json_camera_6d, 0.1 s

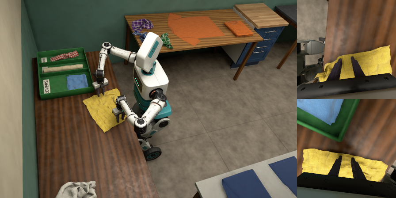R -427 -36 2101, -12 66 74, 81 -37 46, 36. L -236 176 1946, -12 66 74, -79 38 -47, 36. Base. Camera 1606, 12 -66 -74
{"right": {"position": [-0.427, -0.036, 2.101], "rotation": [-0.576, -0.657, 0.486, 0.808, -0.370, 0.458], "gripper": 0.036}, "left": {"position": [-0.236, 0.176, 1.946], "rotation": [0.597, 0.647, -0.474, -0.793, 0.384, -0.473], "gripper": 0.036}, "base": [0.000, 0.000, 0.000]}

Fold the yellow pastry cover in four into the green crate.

{"right": {"position": [-0.427, -0.034, 2.103], "rotation": [-0.576, -0.657, 0.486, 0.808, -0.370, 0.458], "gripper": 0.030}, "left": {"position": [-0.236, 0.177, 1.947], "rotation": [0.597, 0.647, -0.474, -0.793, 0.384, -0.473], "gripper": 0.030}, "base": [0.000, 0.000, 0.000]}
